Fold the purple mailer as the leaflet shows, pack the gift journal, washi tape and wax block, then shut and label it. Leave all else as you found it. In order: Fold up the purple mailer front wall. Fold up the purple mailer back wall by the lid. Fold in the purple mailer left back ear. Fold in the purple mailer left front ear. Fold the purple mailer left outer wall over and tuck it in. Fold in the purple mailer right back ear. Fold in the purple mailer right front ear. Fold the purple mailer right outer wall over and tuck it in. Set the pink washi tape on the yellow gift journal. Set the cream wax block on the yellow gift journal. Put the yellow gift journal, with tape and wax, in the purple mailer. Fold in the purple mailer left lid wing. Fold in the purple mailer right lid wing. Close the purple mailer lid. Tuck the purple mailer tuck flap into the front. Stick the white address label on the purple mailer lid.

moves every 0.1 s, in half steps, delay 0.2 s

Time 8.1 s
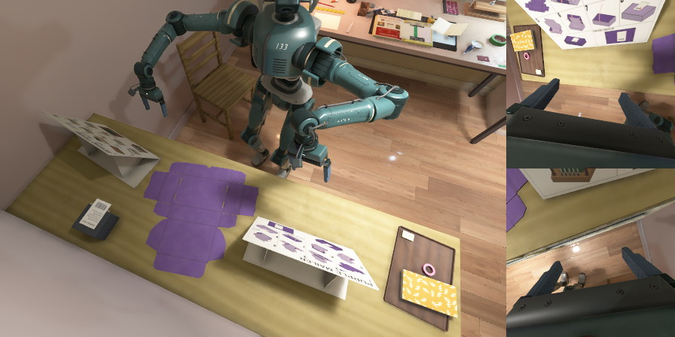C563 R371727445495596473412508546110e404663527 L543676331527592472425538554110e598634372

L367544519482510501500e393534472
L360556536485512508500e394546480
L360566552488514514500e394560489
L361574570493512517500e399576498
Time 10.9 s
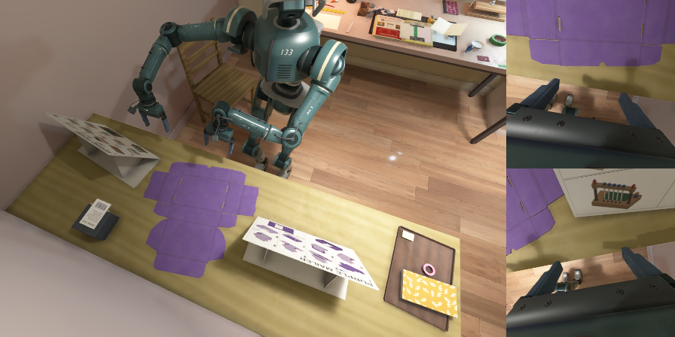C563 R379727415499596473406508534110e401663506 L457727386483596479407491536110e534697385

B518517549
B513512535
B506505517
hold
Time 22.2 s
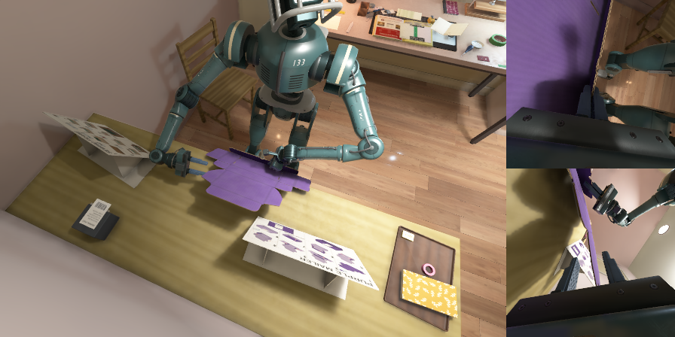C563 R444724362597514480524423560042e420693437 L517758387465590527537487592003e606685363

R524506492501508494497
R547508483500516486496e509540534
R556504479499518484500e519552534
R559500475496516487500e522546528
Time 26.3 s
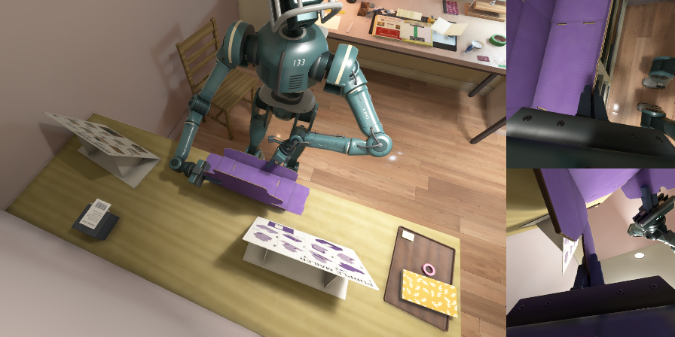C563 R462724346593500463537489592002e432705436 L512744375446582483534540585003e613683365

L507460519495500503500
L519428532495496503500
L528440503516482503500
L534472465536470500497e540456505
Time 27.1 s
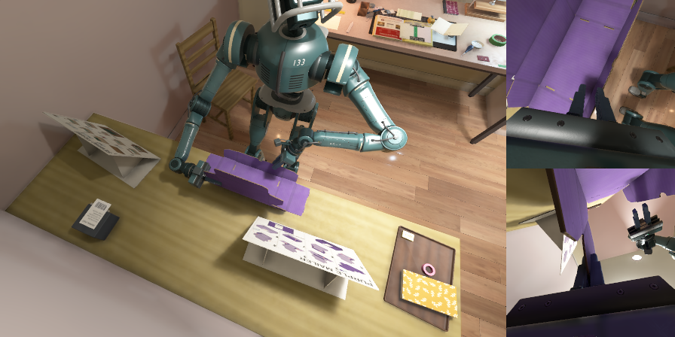C563 R462724345593500463537493593002e433705435 L520733368448585489510519598015e621675366

L530510438546460506500
L528512440546462504500
L530512440547462500500
R501506506495500503500 L532512440547460498490
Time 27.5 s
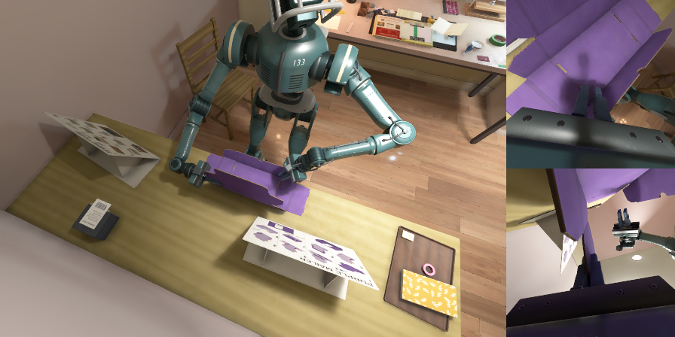C563 R462724345593500463537493593002e433705435 L527735354446584502479484596010e628672369

R512508528472500512500 L530510440547460500500
R519512554448500522500e484532570 L530510440546460502500
R525522567439500526500e487536579 L526510439546462502500
R524534565439500526500e500534573 L523512437546462502500
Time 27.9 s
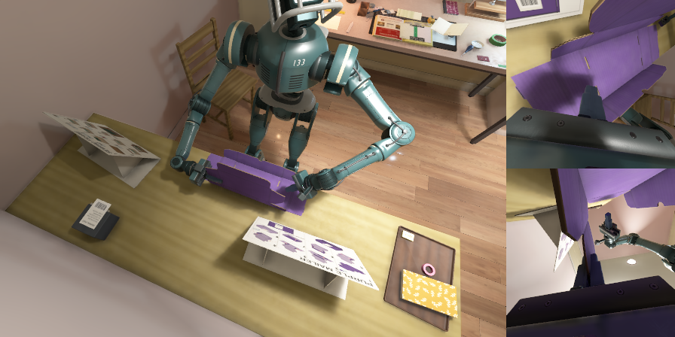C563 R464723349593500463537510592002e432707438 L534737341444581515452453574000e627673370

R522546562437500526500e510532562 L523512435546460502500
R519554554441500527500 L524510439544462501500
R509546530467500517500 L514508462526476500500
R501516504495500503500 L504504487
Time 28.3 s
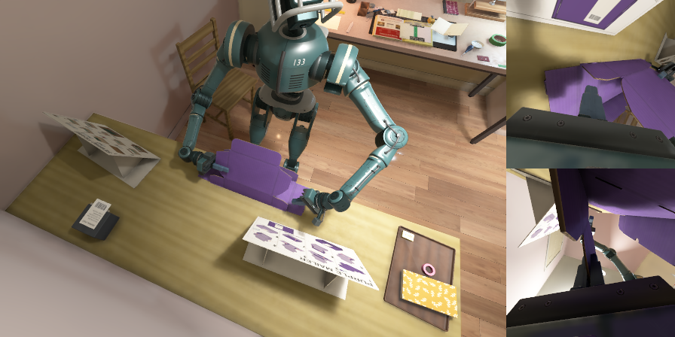C563 R469728363593499463531559575002e431714454 L540739327436573525436432536000e623677367

R491492480526500492500 L500500498500500500500
R484476461550500482500
R479474446560500478500
R477482443561500476500
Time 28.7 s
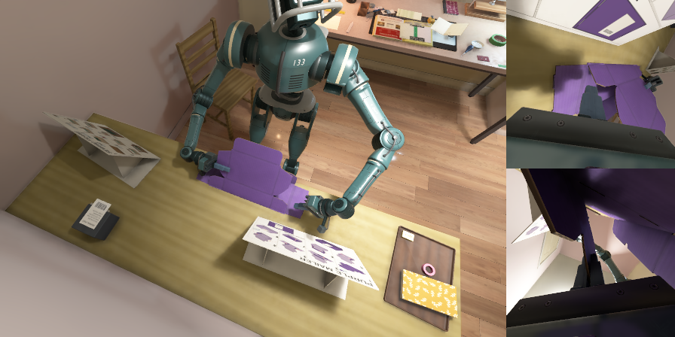C563 R469729363593499463530557577002e432715456 L541740324434570526434429526000e620678367

R477490442563500476500
R479496444558500477500
R487502465537502486500
R496506487
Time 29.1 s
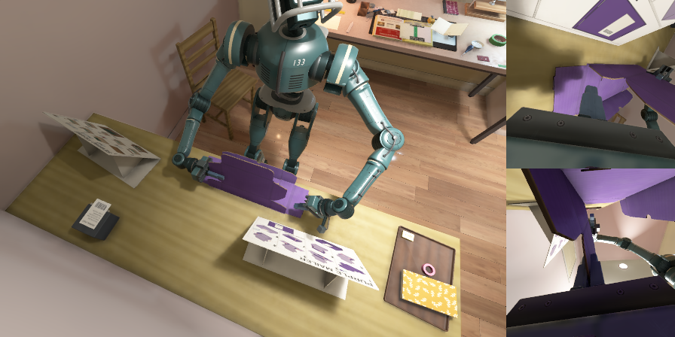C563 R464723350593500464536512592002e431709443 L541740324434571526434429526000e620678366

R500506498504500499500
hold
hold
R500506498 L470518461494496501500
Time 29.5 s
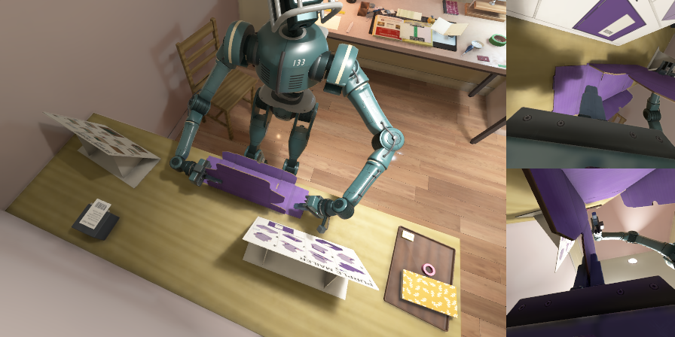C563 R463723347593500463537501593002e431706438 L541740324434571526434429526000e620678367

R499506496 L436536431489494504500e414524470
R497506493 L410544453487496506500
R497506495 L410536491487496506500
L450522520491496503500
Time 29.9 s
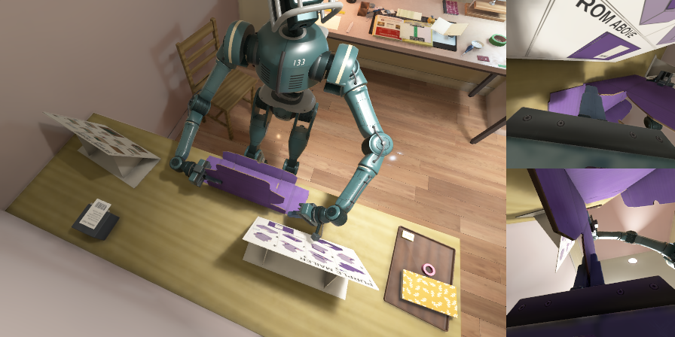C563 R462723346593500463537501593002e432706437 L532745315432570521435429528000e611681363

L494508534494496501500
L518502539491496505500
L517500541485494508500
L507500544474488508500e572486528
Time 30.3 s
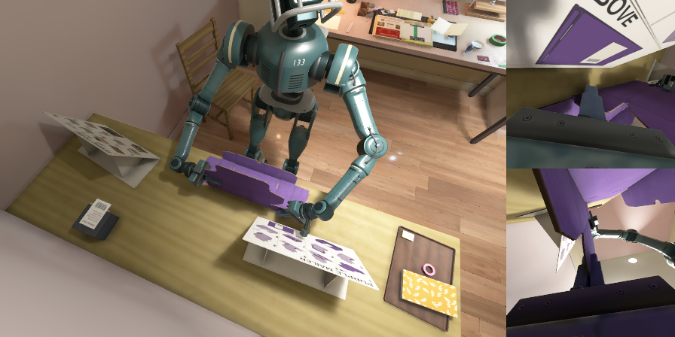C563 R462723346593500463537501593002e432705436 L524749319430570514436430532000e608684363

L498500546466484509500
L489498543473488502500
L480498533483494493500e504462488
L475498526486494490500e484456475
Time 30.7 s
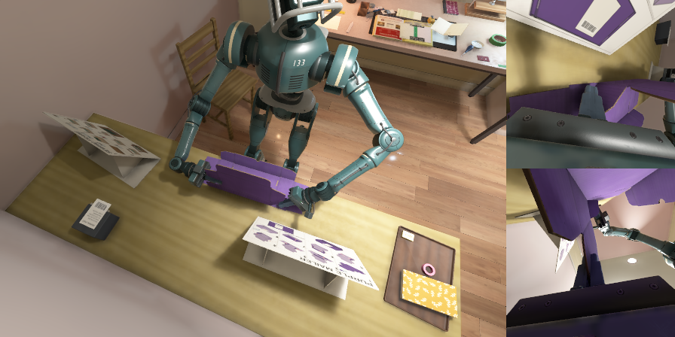C563 R463723346593500464536501593002e432705436 L525749329426567493436434540000e623682369

L471500528490494484500
L465500527493496479500
L461500518492494472500
L452500508491492468500
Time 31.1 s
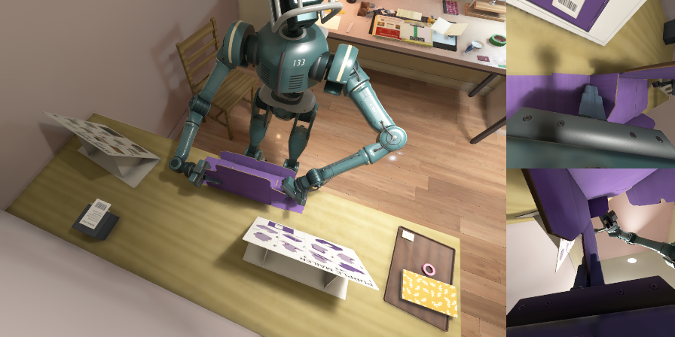C563 R462723346593500464536500593003e432705436 L520748336434573484428445543000e621674366

L446500497491492470500
L445500477493496481500
L454502470497498491500
L475500482
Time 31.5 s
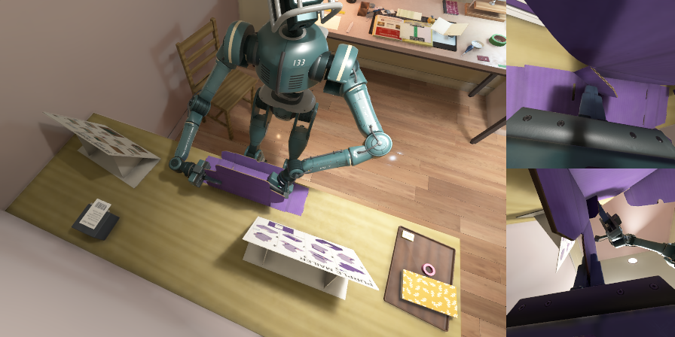C563 R462723346593500463537500593002e432705436 L509748337452584476417465542000e608676360

R502506500 L500498498
L532500517501502506500e541494509
L557502526503504517500e576494521
L567502513509506530500
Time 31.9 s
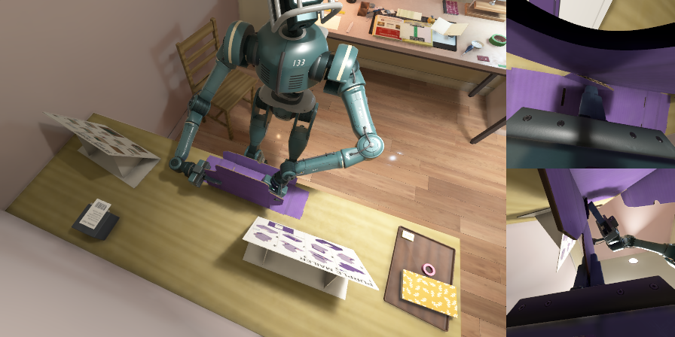C563 R462723346593500463537501593002e432706436 L506748334453585475416466542000e600677358

L560502496512508536500
L546500481509508530500
L530500477507506521500
L525500474505502519500
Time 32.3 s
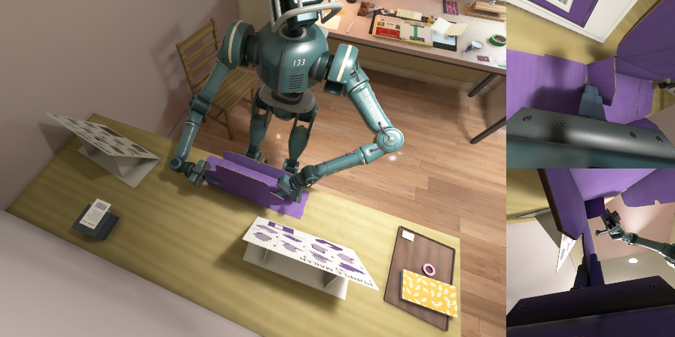C563 R462723346593500463537501593002e432705436 L519749336435574483427446543000e618675364

L535500487506502513500
L565496523511506494500
L588494559516508478500
L592496572515506472500
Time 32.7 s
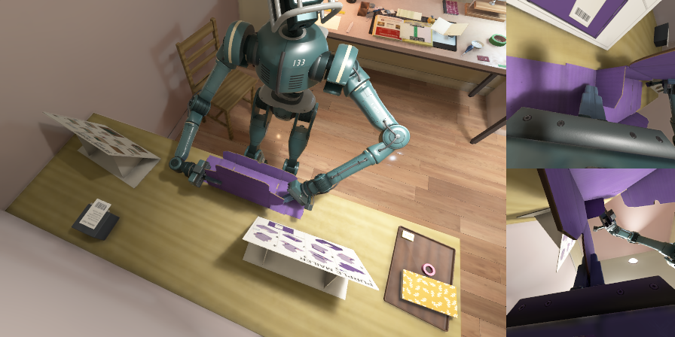C563 R462723346593500463537500593002e432705436 L527748333427568488435437541000e625675368

L590504582515504470500
L572514593519506469500
L541520598524508467500
L484522587523508469500
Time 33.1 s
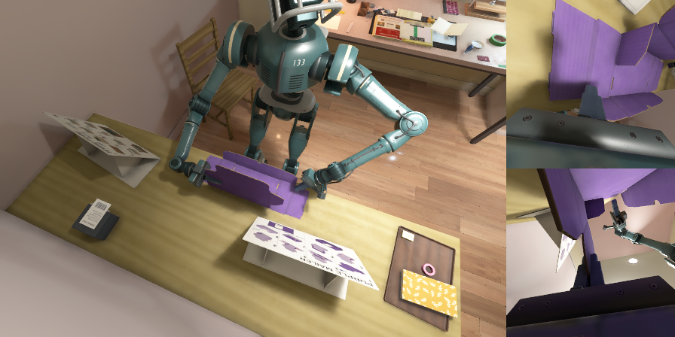C563 R462723346593500463537501593002e432705436 L547748350442582500424447537000e637667376

L446520560518506475500
L453506513509504483500
L478490472500500490500
L487484457498500489500
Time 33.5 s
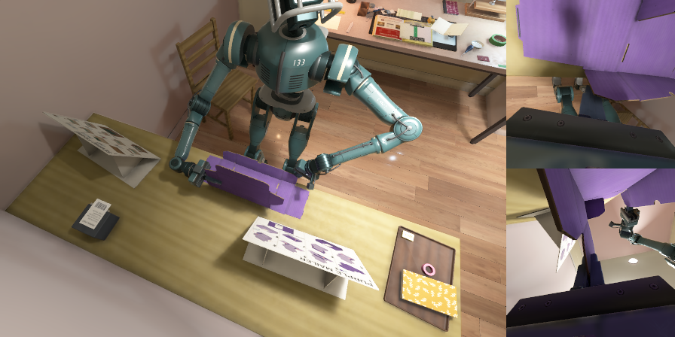C563 R462723346593500463537500593002e432705436 L543752365460591515416457534000e632668372

L483484457496500487500
L472484459494500487500
L461484463492500487500
L454486474494500485500e435486465
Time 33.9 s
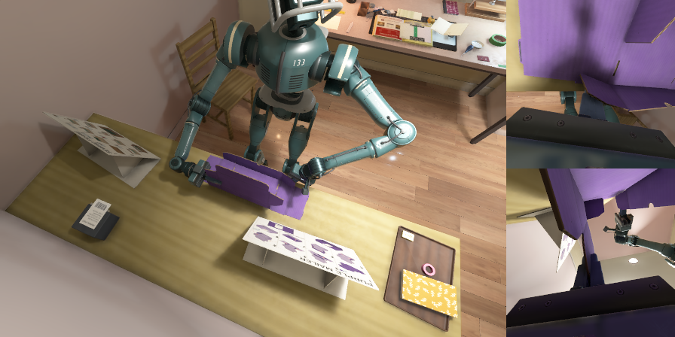C563 R462723346593500463537501593002e432706436 L539749356469594513413466535000e625668367

L447490487494500487500
L443492499495500491500
L445496511497500493500
L447500524
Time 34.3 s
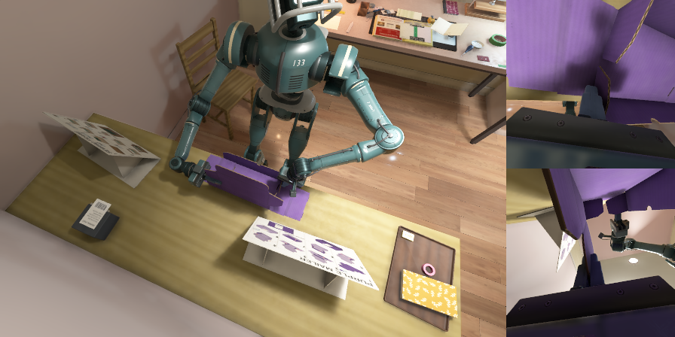C563 R462723346593500463537501593002e432706436 L529746352479597509410477537000e612666359

L456506535
L470512548
L486512538
L503500492
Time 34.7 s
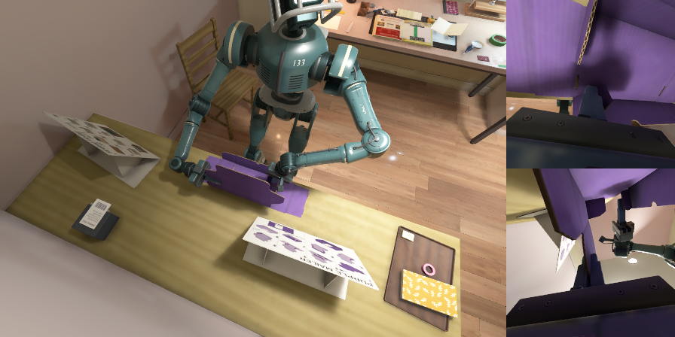C563 R462723346593500463537500593002e432706436 L519746358481598508409479537000e600667356

L523490457
L542492452e539482507
L556498465501500504500
L564502482503500509500
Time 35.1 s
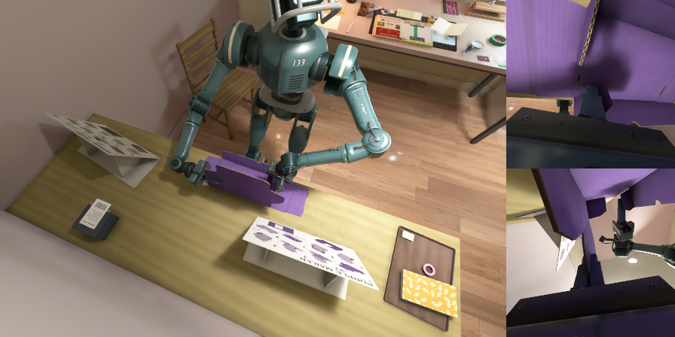C563 R462723346593500463537500593002e432706436 L521746355481598508409479537000e601667357

L566506493509494510500
L558506491519472507500
L555506489526454502517
L553504488530448501500
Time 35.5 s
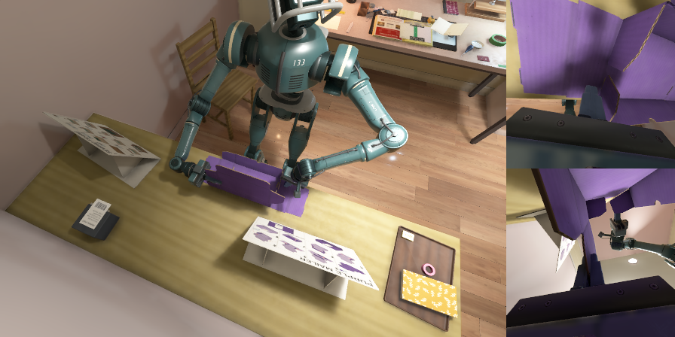C563 R462723346593500463537501593002e432705436 L535746352474596512409472531000e615666361

L553502486532446503532
L553504486532446503500
L553504486532446501530e538496527
L551502484530446501500e536492526
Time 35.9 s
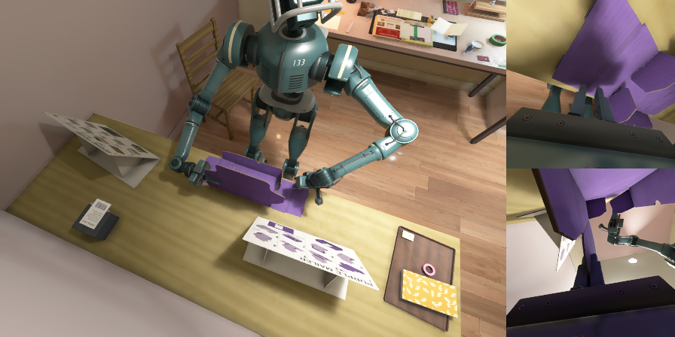C563 R462723346593500463537500593002e432705436 L547747349466591521406468486022e626667367

L549502484530446503525
L549508484530446503500
L548512482530448503500
L546514481530448503500
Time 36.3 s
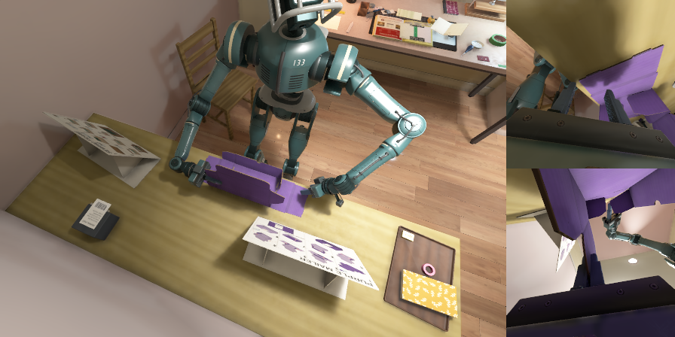C563 R462723346593500463537500593002e432705436 L558748346454585525423475442058e635667373

L541514483526452502500
L524508490514474502500
L507504497504494501500
hold
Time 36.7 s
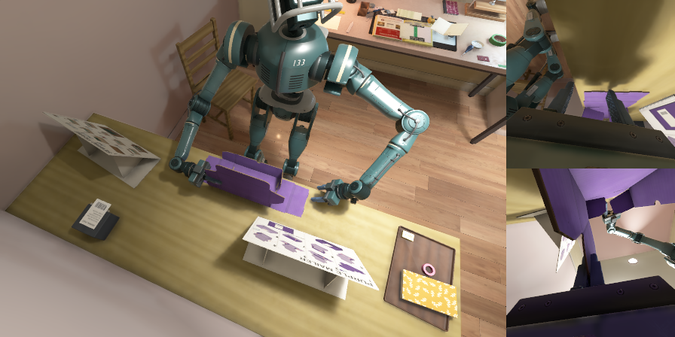C563 R462723346593500463537500593002e432705436 L568751342443579523450489414060e640668378

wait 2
L498500500
hold
L498500500
hold
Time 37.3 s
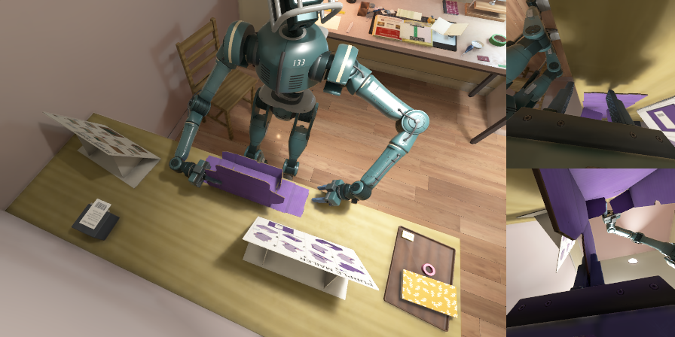C563 R462723346593500463537500593002e432705436 L568751342443579523450489414060e640668379

hold
R493506503497500493500
R487504506496500487500
R485504506496500485500
R485506508494500485500 L496500501502500502500
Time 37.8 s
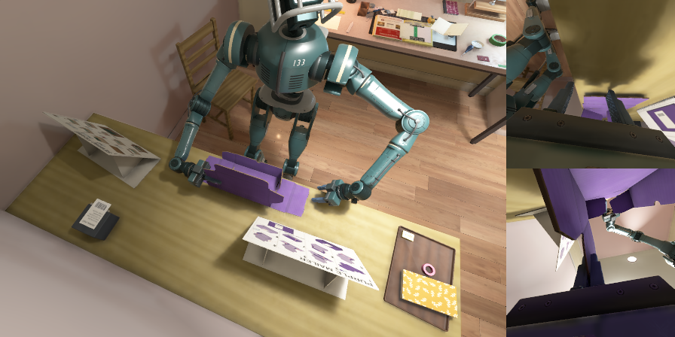C563 R461723347593496463537501593002e432706435 L568751342443579523450489414060e640668379

R487510506496502487500 L478502513504498511500
L460504524507498519500
L451506528510498524500
R495514503502500498500 L453502527509498522510
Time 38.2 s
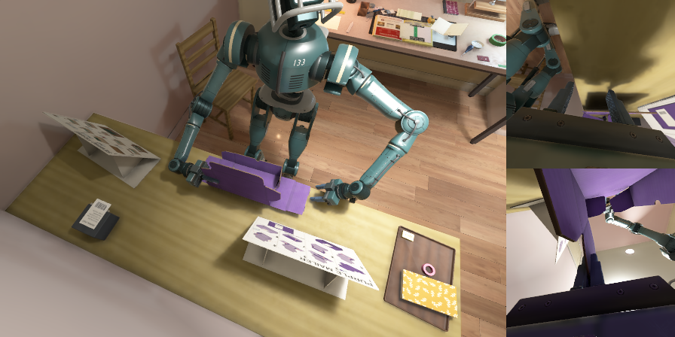C563 R460722347592488464537501593003e434705433 L565751344438575524452488413060e640669379

R497514504504500501500 L479480517497498506500
R500514502504500503500 L500460510487498490516e526460516
R504514501505502507500 L502458511487496496500
R508514499507502509500 L489464516490492511517
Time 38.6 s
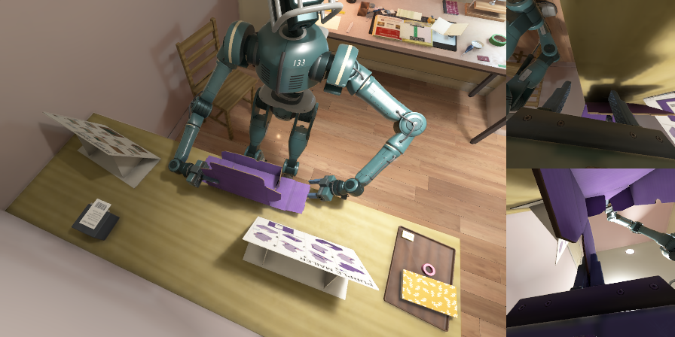C563 R460722347593489464537501593002e434706434 L558748349431569524454485413075e640671379

R509512495506500511500 L474470524493486519500
R509510495506500513500 L459468530495482519516
R507508497 L450466532491482515500
L442466531486482512505
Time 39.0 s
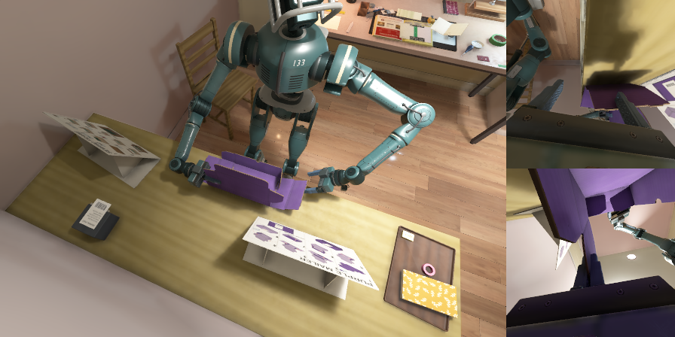C563 R462723346593496464536500593002e433706435 L554741353425565513463475410100e645666385

L441476527484484510500
L442482523484484512500
L446488519486488512500e475486466
L461494514490494509500e463464451
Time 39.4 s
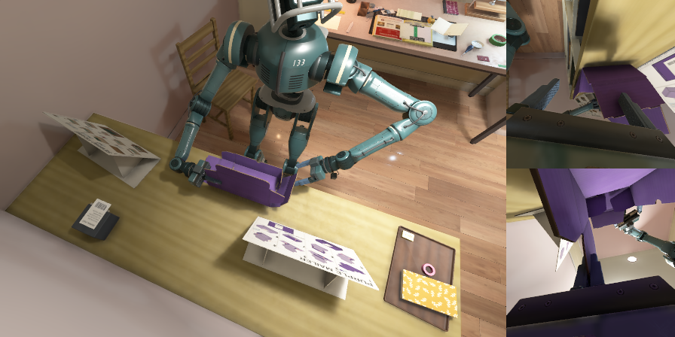C563 R462723346593498463537501593002e433706436 L542734360419559496478463410110e647665387

L484500501491494503500e463452451
L496504497492494501500e473464467
L496502499491494503500
L494504499491494503500e486500488
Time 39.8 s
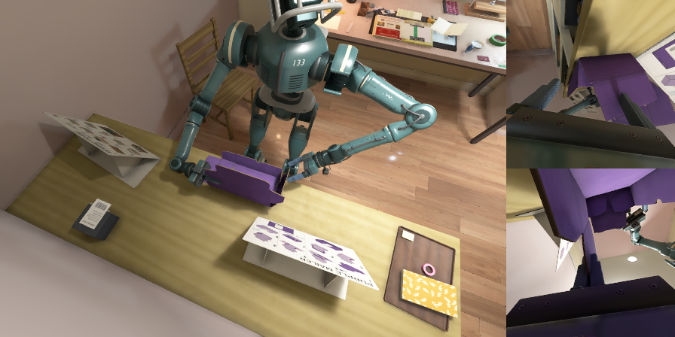C563 R462723346593498463537501593002e433706436 L535733362417553486486455412110e640658378

L490506498492496501500e491506490
L490504500494496501500
L486502502491492503500
L473506502481486507500e466522472
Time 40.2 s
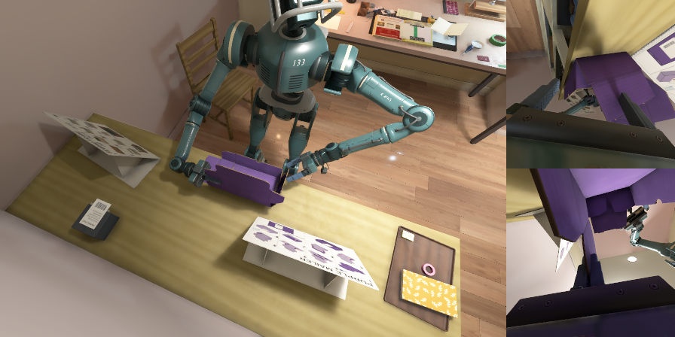C563 R462723346593498463537501593002e433706436 L534734361417551479490449414110e637657375

L465508502474482508500e464546474
L476500500485486504500e474536486
Re491496503 L487492494496490501486e489514494
L492490489495490503500e494514499
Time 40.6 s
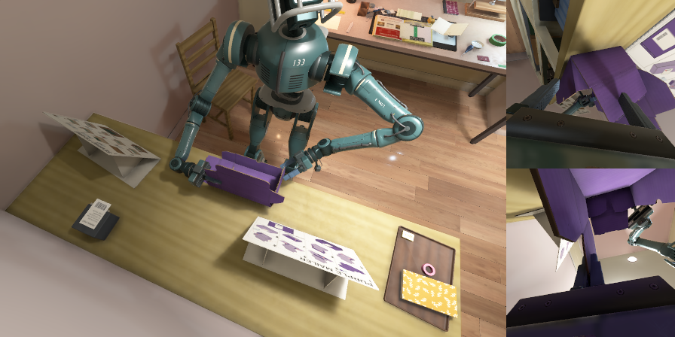C563 R462723346593498463537501593002e433706436 L528735362418544464502438422110e631662370

L494494487493488507476e498522502
L494494487490488509500e501530506
L494496489489496506486e506530511
L490498496486516498500e516514515
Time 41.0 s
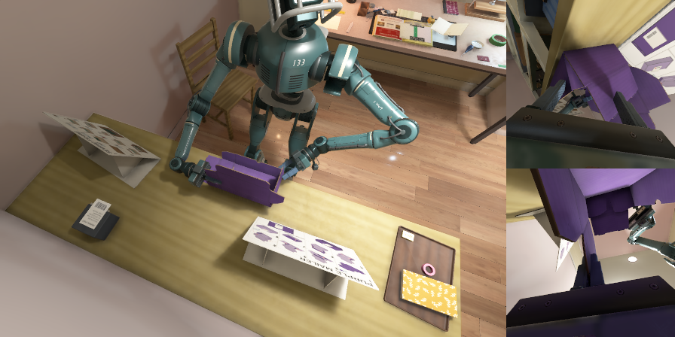C563 R462723346593498463537501593002e432705436 L526733360420539455511435425085e629666369

L486498502486534488495e513490508
L483500503494540477500
L483504507499538469495
L482508509504532464500
